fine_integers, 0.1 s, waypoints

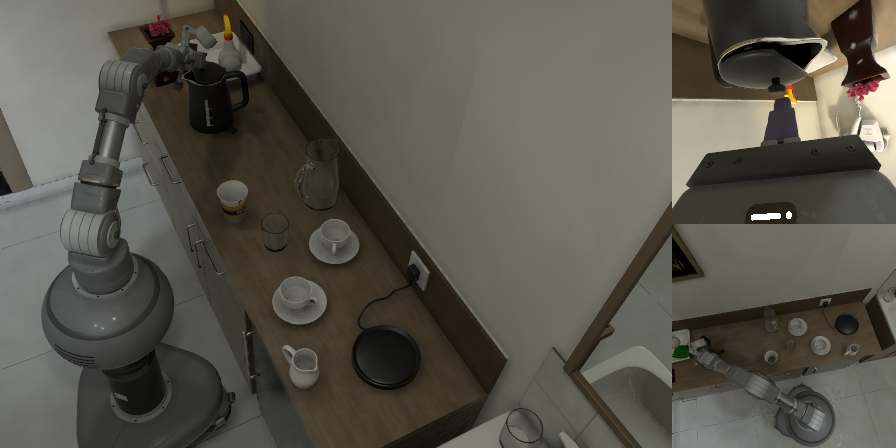R 809 92 256, 80 10 -59, -13 99 0, 0. Camera -773 -796 1530, 63 16 -76, 30 -95 6
80941,9210,25580,-1396,21950,731,0

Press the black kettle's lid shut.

80667,9454,23157,-1410,21979,730,0
